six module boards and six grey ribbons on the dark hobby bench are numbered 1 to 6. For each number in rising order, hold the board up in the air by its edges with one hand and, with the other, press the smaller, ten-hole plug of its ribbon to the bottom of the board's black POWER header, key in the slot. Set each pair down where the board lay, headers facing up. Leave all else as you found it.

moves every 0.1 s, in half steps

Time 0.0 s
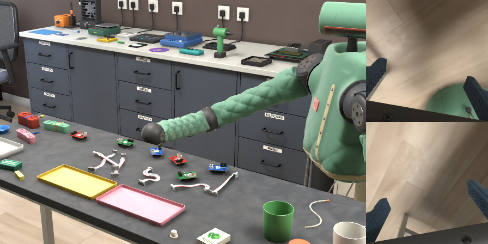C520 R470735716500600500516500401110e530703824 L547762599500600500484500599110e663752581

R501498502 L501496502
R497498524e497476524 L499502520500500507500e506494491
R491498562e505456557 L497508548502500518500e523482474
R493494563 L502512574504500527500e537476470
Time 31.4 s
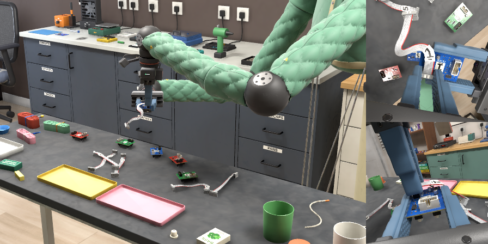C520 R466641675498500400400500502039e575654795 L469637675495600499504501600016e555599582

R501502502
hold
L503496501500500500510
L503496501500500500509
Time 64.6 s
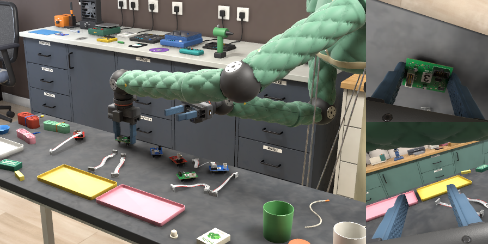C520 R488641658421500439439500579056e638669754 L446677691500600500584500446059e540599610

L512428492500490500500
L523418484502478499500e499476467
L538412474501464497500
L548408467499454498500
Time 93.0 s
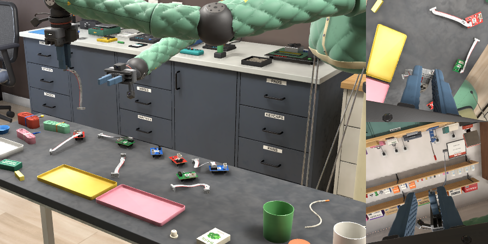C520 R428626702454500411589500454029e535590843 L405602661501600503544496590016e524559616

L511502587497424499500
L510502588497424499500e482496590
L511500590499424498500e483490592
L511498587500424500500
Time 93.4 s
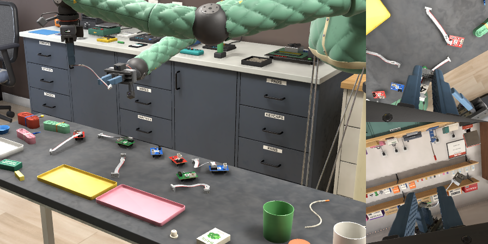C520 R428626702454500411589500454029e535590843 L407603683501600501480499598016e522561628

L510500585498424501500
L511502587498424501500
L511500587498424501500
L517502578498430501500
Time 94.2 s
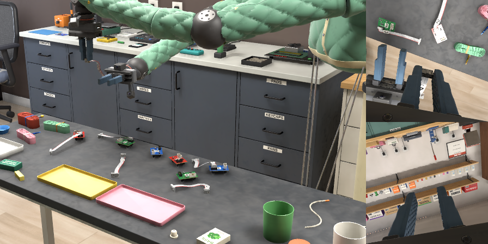C520 R428626702454500411589500454029e535590843 L415608710500600499411500546016e522569641

R504498495 L564534463
L559532469
R503496501 L549530476
L533526485
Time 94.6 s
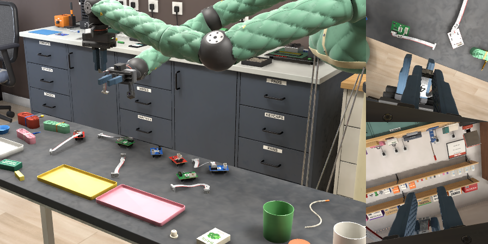C520 R428626702454500411589500454029e535590843 L427616703500600499411500545016e528581628

R503498501 L514522493
L505512497
L502504496
hold
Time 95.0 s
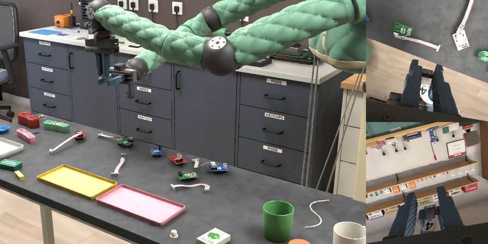C520 R428626702454500411589500454029e535590843 L429620703501600499411501546016e529584626

hold
hold
L504496499
hold
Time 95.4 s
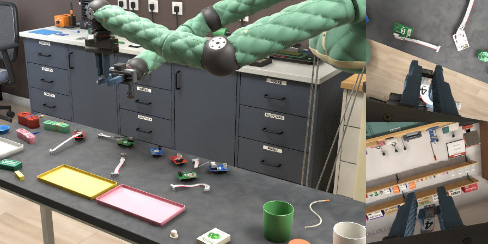C520 R428626702454500411589500454029e535590843 L429620702501600499411501546016e529584626

R503496498 L506496501
hold
hold
hold
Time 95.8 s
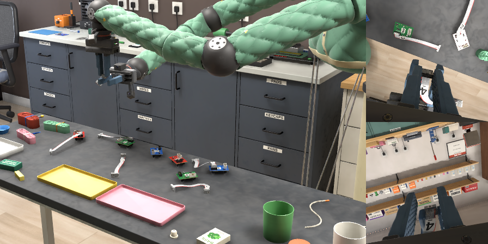C520 R428626702454500411589500454029e535590843 L429620703501600499411501546016e529584626

hold
hold
hold
L503504498
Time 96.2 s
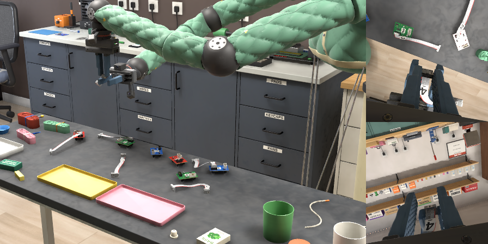C520 R428626702454500411589500454029e535590843 L429620703501600499411501546016e529584626

L503510498e494494516
L503508498
L503500498
hold
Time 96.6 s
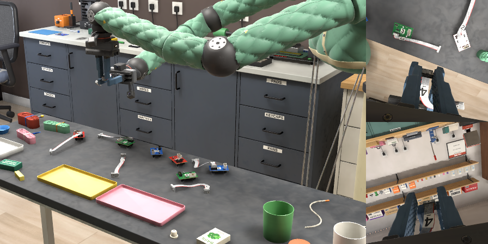C520 R428626702454500411589500454029e535590843 L429622703501600499411501546016e529584626

hold
hold
hold
R504496499
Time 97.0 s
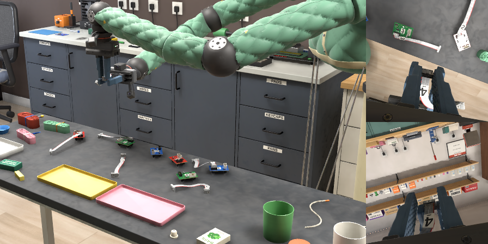C520 R428626702454500411589500454029e535590843 L429622703501600499411501546016e529584626

R506496498
hold
hold
R503496498500500500471
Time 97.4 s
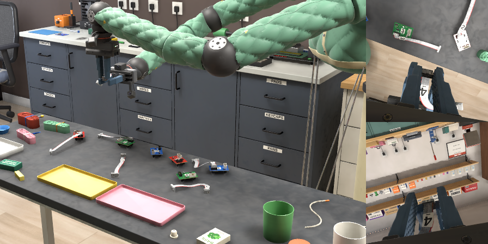C520 R429625702454500411589500454029e535590843 L429622703501600499411501546016e529584626

hold
hold
hold
hold
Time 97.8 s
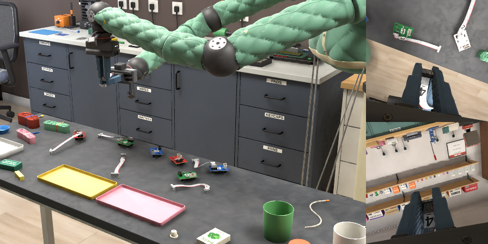C520 R429625702454500411589500454016e535590843 L429622703501600499411501546016e529584626

hold
hold
hold
hold
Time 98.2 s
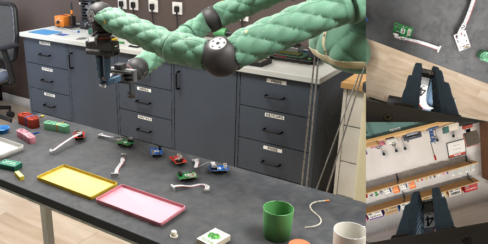C520 R429625702454500411589500454016e535590843 L429622703501600499411501546016e529584626

R503496498
R502494499
hold
hold
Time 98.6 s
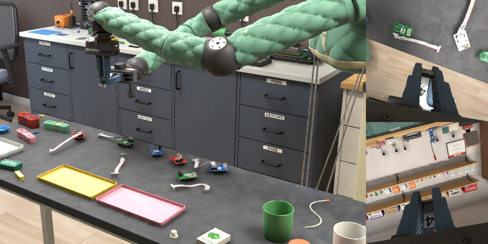C520 R429625702454500411589500454016e535590843 L429622703500600499411501546016e529584626

hold
hold
L503500498500500500510
hold
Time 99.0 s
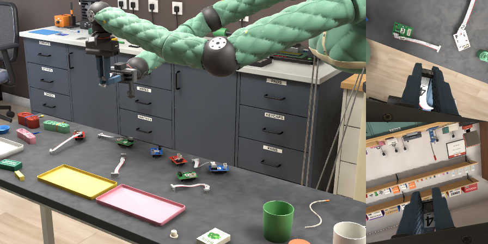C520 R429625702454500411589500454016e535590843 L429622703501600499411501546016e529584626

R503496498500500500500 L503498498
hold
hold
hold
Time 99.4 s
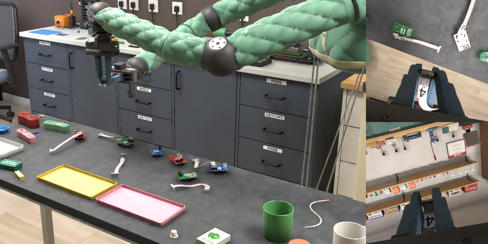C520 R429625702454500411589500454016e535590843 L429622703501600499411501546026e529584626

L505484497
L509464492501502502500
L523458474499506503526
R503496498 L548470450496512505500
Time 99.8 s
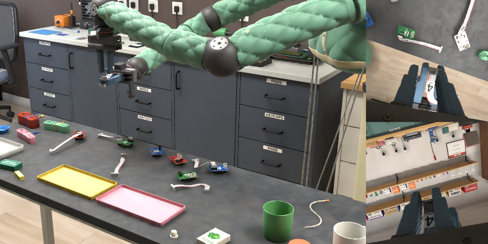C520 R429625702454500411589500454016e535590843 L433616699499600499413500549026e530584622

L565482429497516507500
L573490419498518508500e537518406
R503496498494500487500 L576494416496520508500
R503498498482500466500 L577496418496520508500
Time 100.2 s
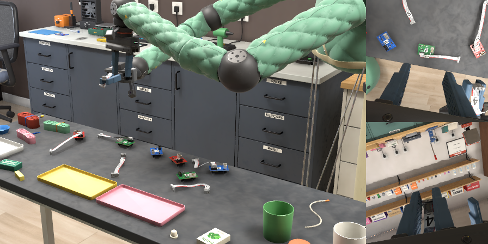C520 R429625702454500411588491454016e535589843 L449614681491600496421495561052e539588599

R503498501473500446500 L577496421496520508500
R501498502465500432500 L577496418496520508500
R502498499461500425500 L574506417496520508500e561504409
R502498496461500425500 L570524422496520508500e563506418
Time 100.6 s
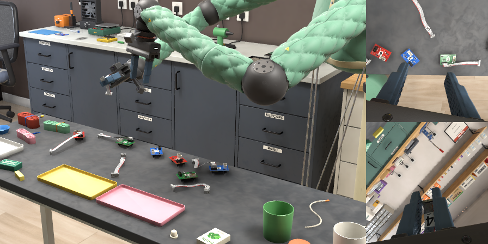C520 R429625702454500411573444462016e531583843 L463614666484599495430492571052e553590577

R502496496460500423500 L565546429495520506500e567514427
R503496498460500423500 L558564433493520507500e566520437
R502498499461498422500 L556574440493518507500e568520444
R502498499461498422500 L555578443493518507500e569518448
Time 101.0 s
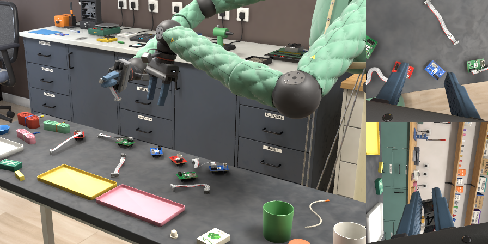C520 R428625702455500411519402490016e527575842 L477630650477597493443493582052e569594560

R502496499461500425500 L552576442491520508500
R504498499460500423500 L556580440491520508500
R503496498460500423500 L556574440493518507500
R502498499460500421500 L556578437491518508500
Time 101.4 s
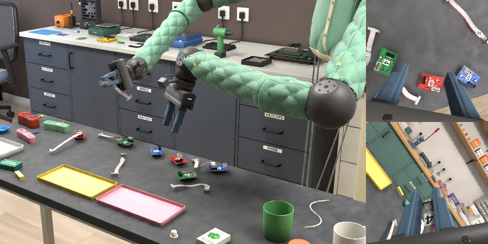C520 R428625702455499411461410520016e524568841 L489648637469595490456495590052e587596548

R502498499462500424500 L552574442491518508500e565500460
R502498499460500423500 L554578441491520508500e566496462
R502498499460500423500 L550570446493518507500e561498468
R501496502461500422500 L545562452493516505500e552500477
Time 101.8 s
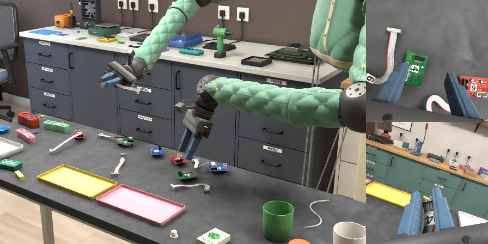C520 R428625702454499411420457541016e521563839 L500664624463592489470499595052e603595539

R501498502463500428500 L532540468495510503500e531500486
R503498501468500439500 L515516487
R503500501478500457500
R501496502490500482500
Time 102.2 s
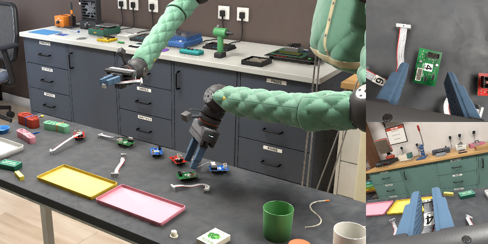C520 R428626702454499411411500546016e519559837 L503669621461592489473500596052e608594536

hold
R501496502500500500500
hold
hold
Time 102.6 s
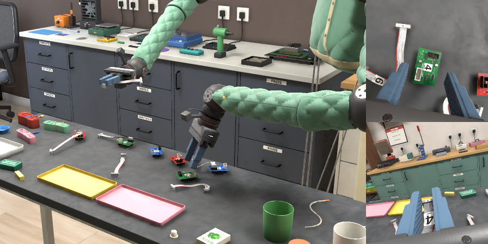C520 R428625702454499411411500546016e519559837 L503668621461592489472500596052e608595536

hold
hold
R503498505 L499498503
hold
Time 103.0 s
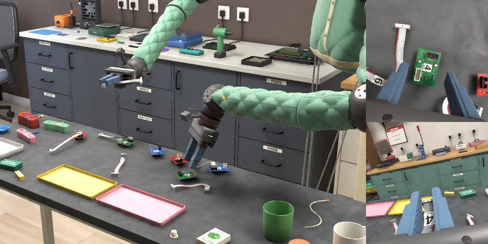C520 R428626702454499411411500546016e519559837 L502669622462592489473500596052e608595536

hold
R503496501
hold
hold
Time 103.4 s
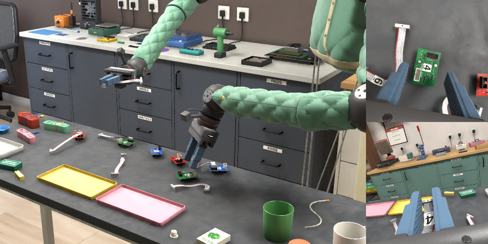C520 R428625702454499411411500546016e519559837 L502669622462592489472500596052e608595536

L492518498
L483540497499502503500
L482546495
L484542494
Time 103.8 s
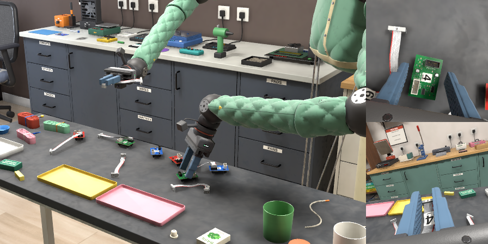C520 R428626702454499411411500546016e519559837 L499677621461591489473500596052e607598538

L491526497
L498506501500500500460
L501496502500500500460
L501496502498500501460
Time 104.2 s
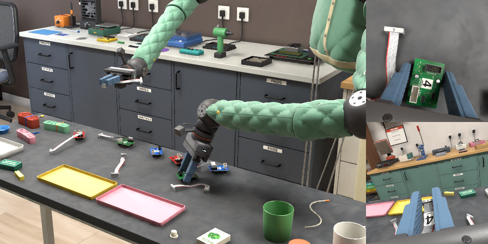C520 R428625702454499411411500546016e520559837 L498679620461591489473500596040e607599539

L502496499498500501460
L503496501500500500490
L501498502500500500490
L501494502500500500490
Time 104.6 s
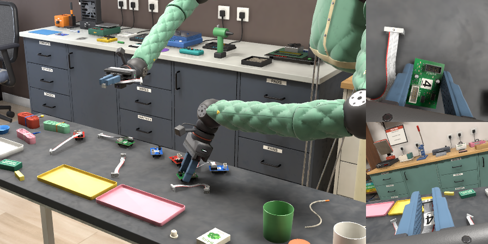C520 R428626702454499411411500546016e519559837 L498679621461591489473500596039e607600540

L503472501
L499450503500502500500e485480496
L484442519499514496500
L465446534497530492500
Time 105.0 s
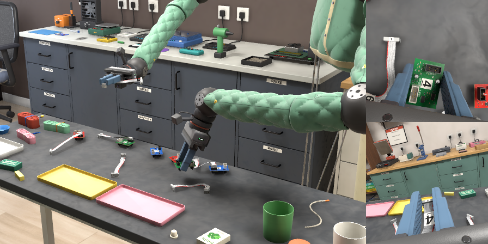C520 R428625702454499411411500546016e519559837 L495670623462592492481501598039e604596538

L446456552494546487500
R501498502 L432464566493558483500
L425468574495564482500
L426468573495566482500e394478558
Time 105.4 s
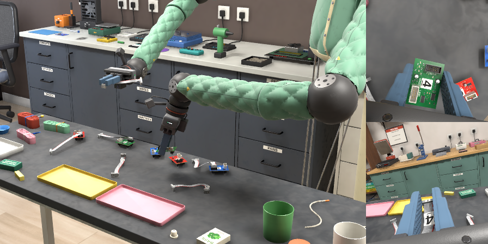C520 R428626702454499411411500546016e519559837 L482664635470596501519505598039e587592546

L426466573495568486500e395474563
L428466569498566489500
L428466569502566492500
L429468570504564492500
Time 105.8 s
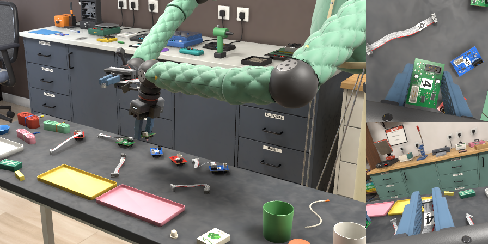C520 R428626703454499411411500546016e520559838 L465657651483598511565503576039e567586558

R503496498 L428468571505566494500
L427466570505568494500
L427468567507566495500
L428466569511566498500
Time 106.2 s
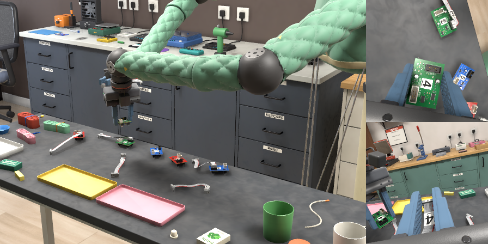C520 R428626703454499411411500546016e520559838 L446650668499597523596495528039e549583576

L428466569516566501500e428488610
L428466569518564505500e431486618
L427464567518564505500
L431464569518564505500
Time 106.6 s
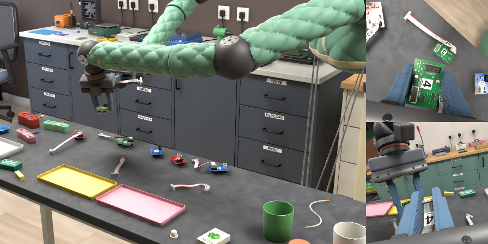C520 R428625703454499411411500546016e520559838 L429643684512594533597496477039e535579599

L449470567515554504500
L473472563511540505500
L498478550505520504500
L514482539501506502500
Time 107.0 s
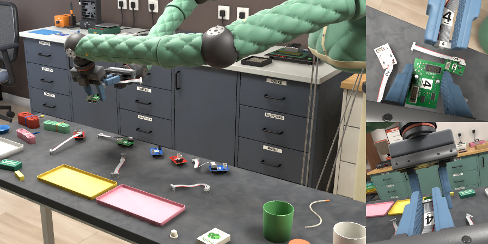C520 R428626703454499411411500546016e520559838 L424638697518592536589500454039e528576618

L519486524
L512488514
L507490510
L506492508e489492534
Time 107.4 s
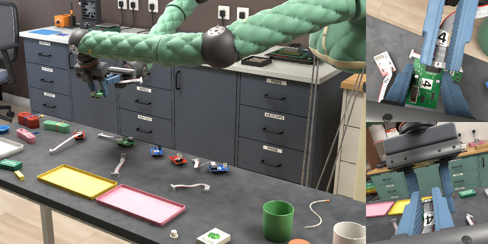C520 R428625703454499411411500546016e520559838 L426636701519592536589500454039e528576619

L505494504
L506492501
hold
hold
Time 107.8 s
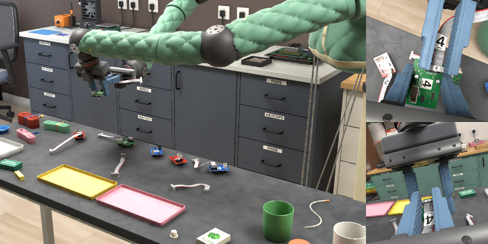C520 R428625703454499411411500546016e520559838 L426636701519592536589500454039e527575618

hold
hold
hold
R503498498
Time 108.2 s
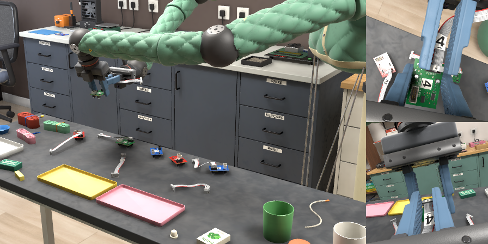C520 R428626703454499411411500546016e520559838 L426636701519592536589500454039e527575618

R503498498499502498500
R502498496
R502500496498500501500
R502502496
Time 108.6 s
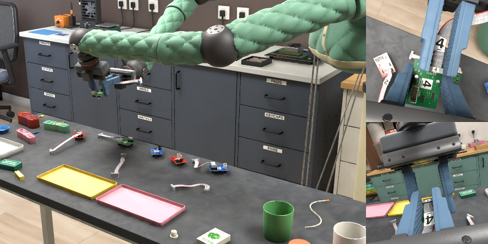C520 R428626702454498411411501546016e520560837 L426636701519592536589500454039e527575618

R503504498
R504504499
R504508499
R503512498
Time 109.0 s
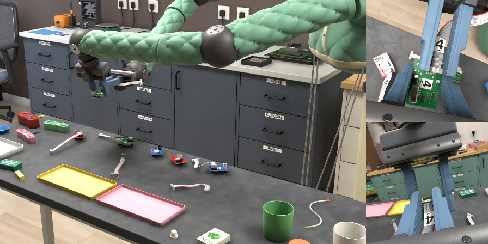C520 R428628702454498411411501546016e520561837 L426636701518592535589500454039e527575618

R503516498
R504520499
R503522501
R502520499
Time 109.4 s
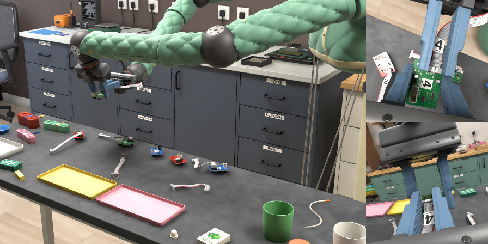C520 R428630702454497411411501546016e519562836 L426637701518592535589500454039e527575618

R503516498
R504510499
R504502499
R504494499
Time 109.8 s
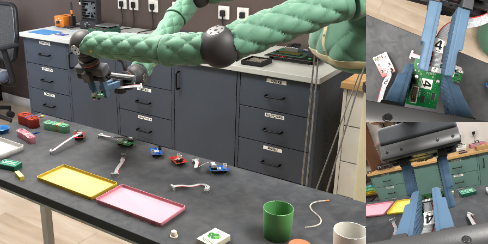C520 R428630702454497411411501546016e519563836 L426637701518592535589500454039e527575618

R503488498
R503486498
R503488498
hold
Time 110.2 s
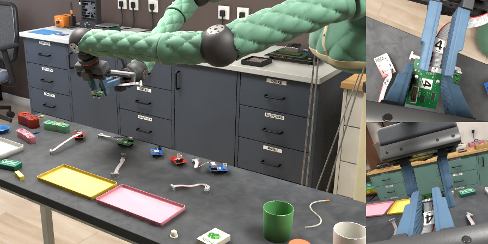C520 R428628702454499411411501546016e520561837 L426635701519591536589500454039e527575618

hold
R504496499
hold
R504496499499500498510
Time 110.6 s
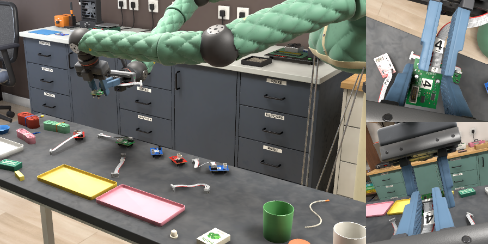C520 R428628702454499411411501546016e520561837 L426635702519591536589500454039e527575618

R504496499499500498509
R503496498500500500500
hold
R504496499 L502500496
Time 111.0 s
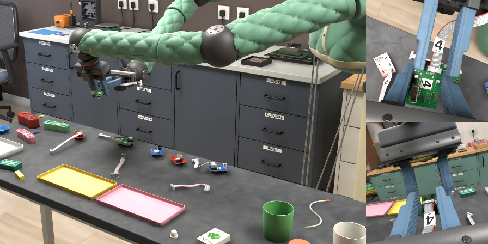C520 R428628702454499411411501546026e520561837 L426636701519592536589500454039e527575618

L498510487
L491520472
L487516449498492501500
L488502426496482501500
